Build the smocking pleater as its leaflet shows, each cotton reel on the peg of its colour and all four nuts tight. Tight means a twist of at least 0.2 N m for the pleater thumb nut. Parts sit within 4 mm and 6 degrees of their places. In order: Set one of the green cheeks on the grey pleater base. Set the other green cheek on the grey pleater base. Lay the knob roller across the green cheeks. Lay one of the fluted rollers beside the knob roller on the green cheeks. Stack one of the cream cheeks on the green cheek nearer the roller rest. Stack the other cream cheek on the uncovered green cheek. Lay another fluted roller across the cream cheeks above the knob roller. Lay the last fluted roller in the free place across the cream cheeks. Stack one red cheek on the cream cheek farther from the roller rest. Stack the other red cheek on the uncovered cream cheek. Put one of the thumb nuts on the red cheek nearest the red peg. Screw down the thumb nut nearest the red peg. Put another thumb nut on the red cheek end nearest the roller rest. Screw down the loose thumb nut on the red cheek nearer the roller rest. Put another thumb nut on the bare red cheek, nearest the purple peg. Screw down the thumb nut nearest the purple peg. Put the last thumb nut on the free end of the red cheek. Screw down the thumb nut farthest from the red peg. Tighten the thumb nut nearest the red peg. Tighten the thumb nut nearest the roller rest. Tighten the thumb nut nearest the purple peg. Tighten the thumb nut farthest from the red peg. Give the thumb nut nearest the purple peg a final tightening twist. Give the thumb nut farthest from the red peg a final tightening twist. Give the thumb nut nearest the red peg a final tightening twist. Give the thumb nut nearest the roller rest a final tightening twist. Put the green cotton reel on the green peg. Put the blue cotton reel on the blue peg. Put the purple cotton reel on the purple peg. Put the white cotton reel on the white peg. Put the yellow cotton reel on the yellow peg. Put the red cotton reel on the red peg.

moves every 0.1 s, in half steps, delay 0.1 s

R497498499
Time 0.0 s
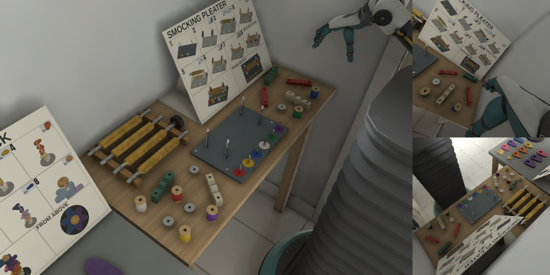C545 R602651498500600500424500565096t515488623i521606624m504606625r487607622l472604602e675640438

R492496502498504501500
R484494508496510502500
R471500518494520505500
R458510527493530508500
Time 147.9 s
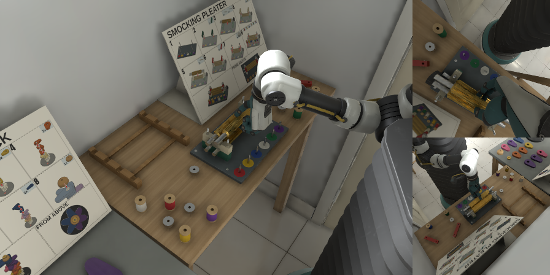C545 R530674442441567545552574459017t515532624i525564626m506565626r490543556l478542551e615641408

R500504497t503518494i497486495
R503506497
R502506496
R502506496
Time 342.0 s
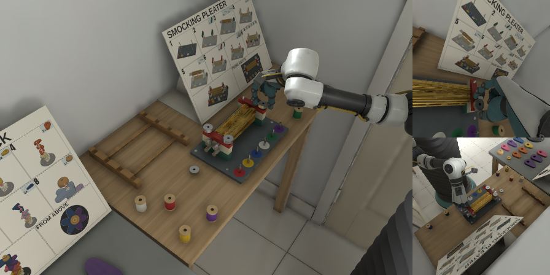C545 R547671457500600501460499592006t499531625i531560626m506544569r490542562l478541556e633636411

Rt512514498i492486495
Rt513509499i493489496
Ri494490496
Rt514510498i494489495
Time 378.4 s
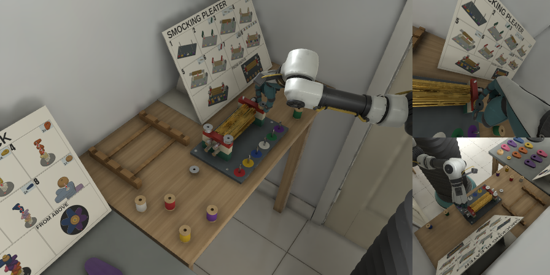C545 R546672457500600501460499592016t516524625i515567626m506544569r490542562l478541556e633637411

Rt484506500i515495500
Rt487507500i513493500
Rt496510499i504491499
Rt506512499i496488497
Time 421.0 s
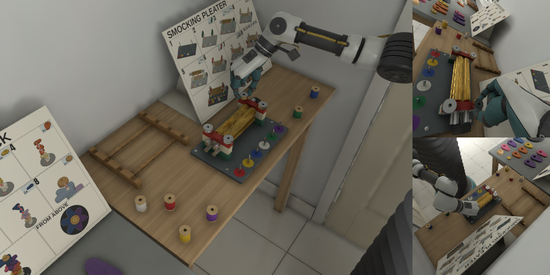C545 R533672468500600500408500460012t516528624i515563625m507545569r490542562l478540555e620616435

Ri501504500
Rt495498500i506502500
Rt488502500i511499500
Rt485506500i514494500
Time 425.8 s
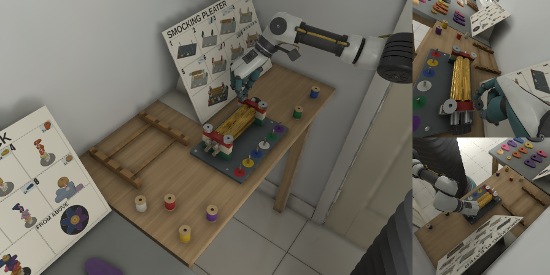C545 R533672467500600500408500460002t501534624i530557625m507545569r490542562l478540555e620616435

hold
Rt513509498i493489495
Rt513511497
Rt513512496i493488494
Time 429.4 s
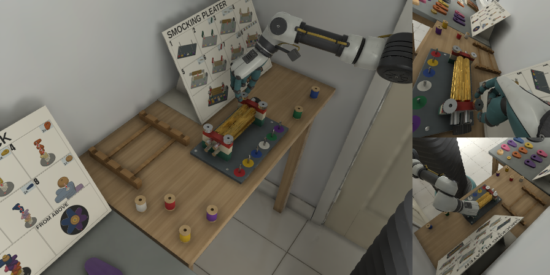C545 R533672467500600500408500460011t500528624i530562626m507545569r490542562l478540555e620616435

Rt509514498i493487496
Rt512514498i492485496
Rt513509499i494489496
Ri494489496
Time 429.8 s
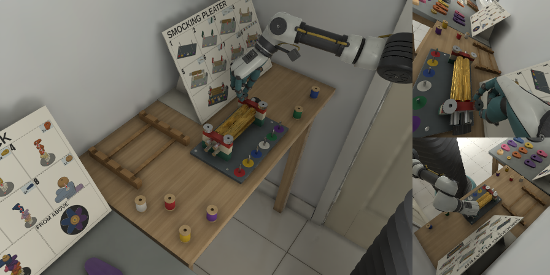C545 R533672467500600500408500460003t501534624i529558626m507545569r490542562l478540555e620616435

R503498497t513509498i493489495
Rt513510497
Rt514512496i494488494
Rt514513496i494487494
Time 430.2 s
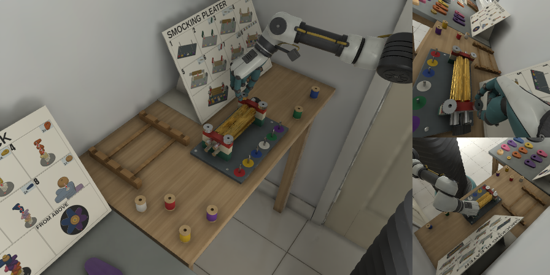C545 R532672467500600500408500460007t505530624i525561626m507545569r490542562l478540555e619616435

Ri494486494
Rt512515495i496485495
hold
Rt502499499i498502500
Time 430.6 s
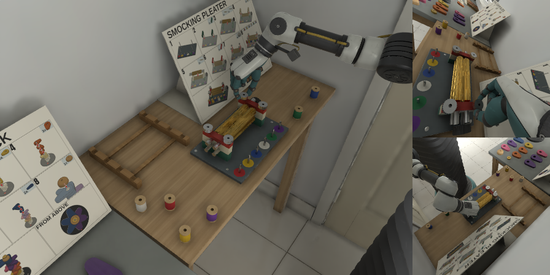C545 R533672468500600500408500460011t514528624i516563625m507545569r490542562l478540555e619616435

Rt500495500i499504500
Rt499496500i501504500
Rt495498500i506502500
Rt488502500i511498500
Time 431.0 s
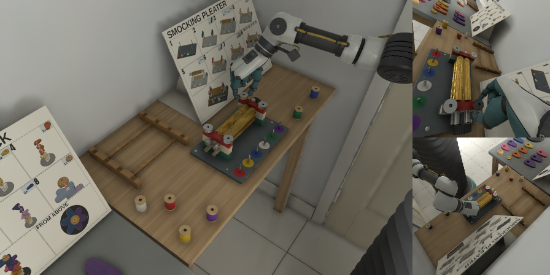C545 R533672467500600500408500460017t515524624i516567626m507545569r490542562l478540555e620616435

Rt485506500i514494500
Rt488508500i510493500
Rt497509500i503491499
Rt506512499i495488497
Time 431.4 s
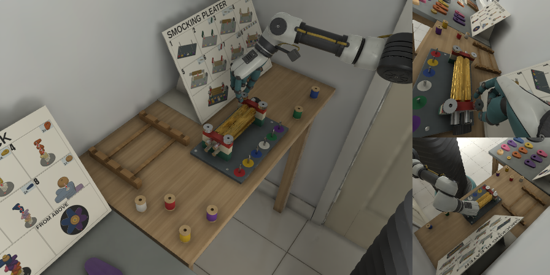C545 R533672467500600500408500460008t499530624i531561626m507545569r490542562l478540555e620616435

Rt512514498i492485495
Rt513509499i493488496
Rt513509499i494489496
Rt513509498
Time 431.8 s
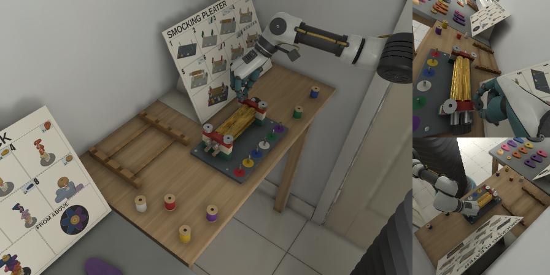C545 R532672467500600500408500460003t502533624i528558626m507545569r490542562l478540555e619616435

Rt513510497i493488495
Rt514511496i493488494
Rt514512496i493487494
Rt513514495i495486494
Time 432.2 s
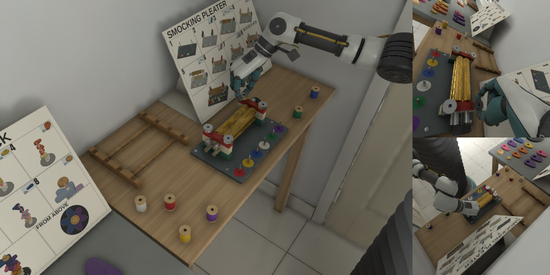C545 R532672467500600500408500460009t507529624i523561626m507545569r490542562l478540555e619616435

Rt511515495i496486494
Rt509516495i498485495
Rt503500500i498501500
Rt501497500i499503500
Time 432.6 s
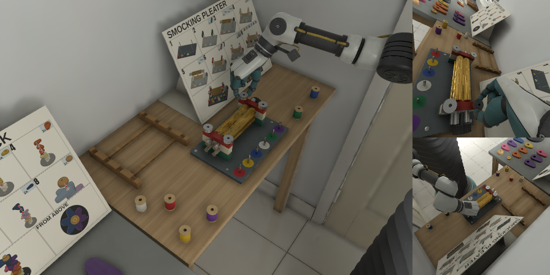C545 R533672468500600500408500460012t515528624i516563625m507545569r490542562l478540555e619616435

Rt500495500i500504500
Rt497497500i503503500
Rt491500500i509500500
Rt486505500i513496500
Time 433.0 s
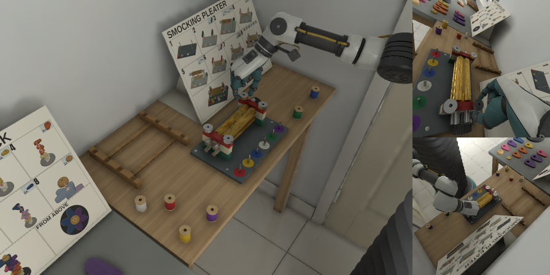C545 R533672467500600500408500460018t514523624i517568626m507545569r490542562l478540555e620616435

Rt486508500i513493500
Rt493509499i506492499
Rt503511499i498489498
Rt510514498i492486496
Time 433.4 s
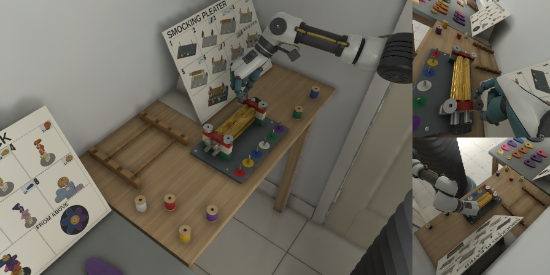C545 R533672467500600500408500460006t499532624i531560625m507545569r490542562l478540555e619616435

Rt511513498i492485495
Rt513509499i494489496
hold
Rt514509498i494489495
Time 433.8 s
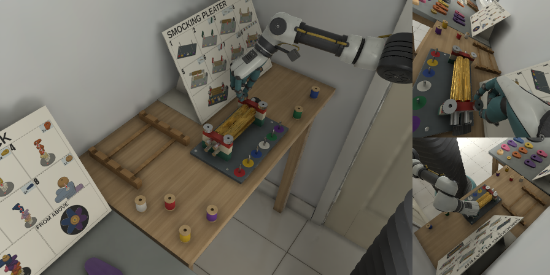C545 R532672467500600500408500460003t502534624i528558626m507545569r490542562l478540555e619616435

Rt514510497i493488494
Rt514511496i493488494
Rt514513496i494487495
Rt513514496i495486495
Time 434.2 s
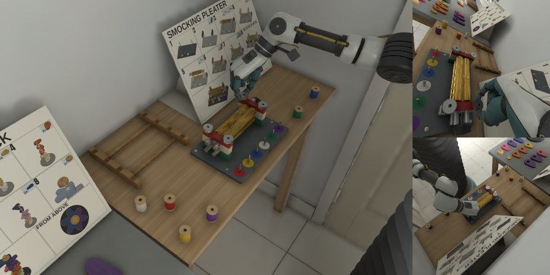C545 R532672468500600500408500460009t507530624i522562625m507545569r490542562l478540555e619616435

Rt512515495
hold
Rt502498500i498502500
Rt500495500i499505500
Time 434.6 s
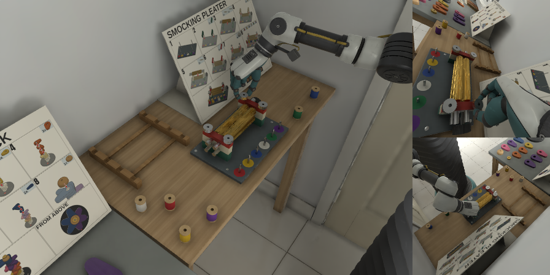C545 R533672468500600500408500460012t515528624i516563626m507545569r490542562l478540555e619616435

Rt498496500i501504500
Rt494498500i507502500
Rt488503500i512497500
Rt486507500i514494500
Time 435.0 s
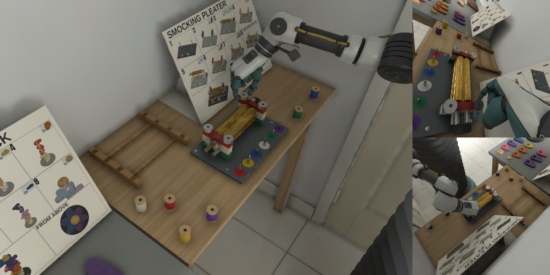C545 R533672467500600500408500460018t511523624i520567626m507545569r490542562l478540555e620616435

Rt490508499i509492499
Rt499510499i501491498
Rt507513499i494487497
Rt511514498i492485495
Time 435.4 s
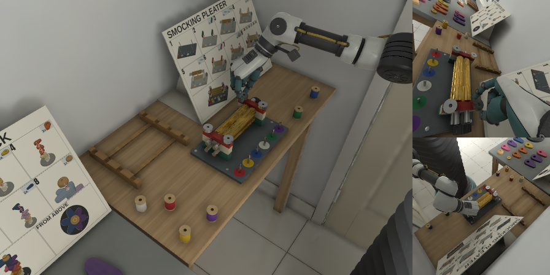C545 R533672467500600500408500460004t500533624i530558625m507545569r490542562l478540555e619616435

Rt513509499i494488496
Ri494489496
Rt513509498i493489495
Rt514510497
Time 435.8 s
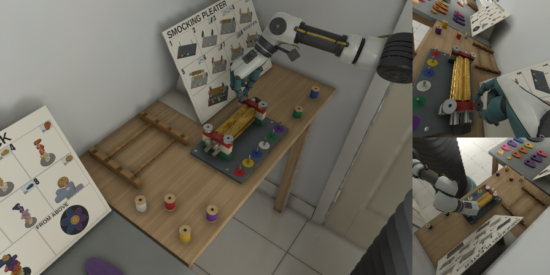C545 R532672467500600500408500460004t503532624i528559626m507545569r490542562l478540555e619616435

Ri494488494
Rt514513496i494487495
Ri494486495
Rt512515495
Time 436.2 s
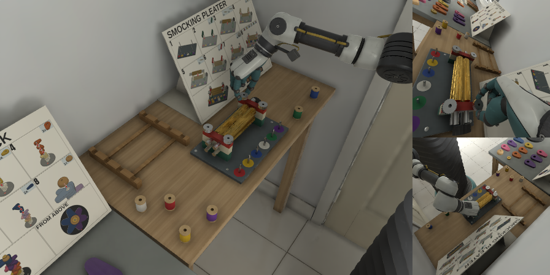C545 R532672467500600500408500460010t510528624i521562626m507545569r490542562l478540555e619616435

Ri498485495
Rt503499499i498501499
Rt501496500i499504500
Rt499496500i500504500
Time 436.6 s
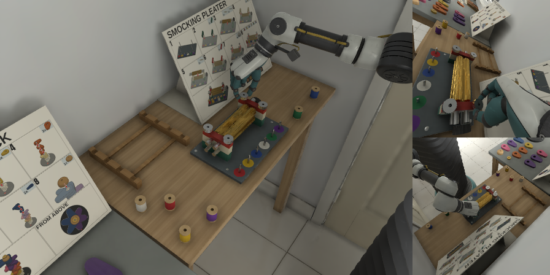C545 R533672468500600500408500460013t516526624i515564625m507545569r490542562l478540555e619616435

Rt495498500i504502500
Rt489501500i510499500
Rt486505500i514495500
Rt487507500i512493500
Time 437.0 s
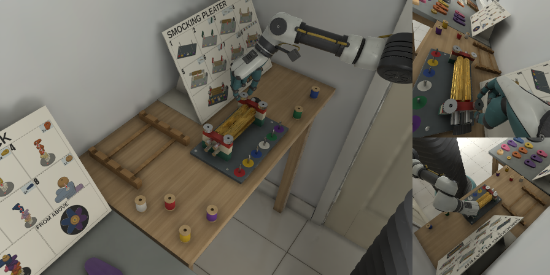C545 R533672467500600500408500460016t508524624i523566626m507545569r490542562l478540555e620616435

Rt496509500i505492499
Rt505512499i497489497
Rt511515498i492486496
Rt513510499
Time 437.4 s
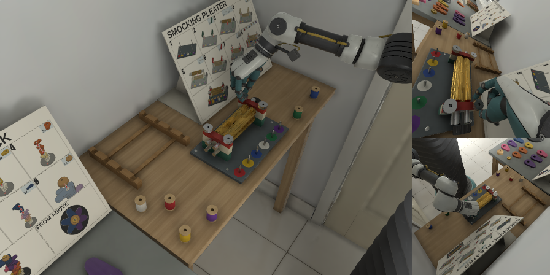C545 R533672467500600500408500460003t501534624i530558625m507545569r490542562l478540555e619616435

hold
Rt513509498i494489495
Rt513510497i493488494
Rt514511496i493488494
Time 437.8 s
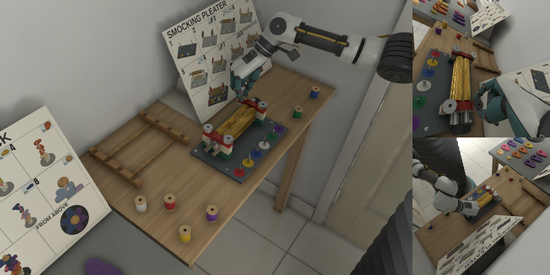C545 R532672467500600500408500460005t503532624i527559626m507545569r490542562l478540555e619616435

Rt514512496i493487495
Ri494487495
Rt511515495i495486495
Rt509516495
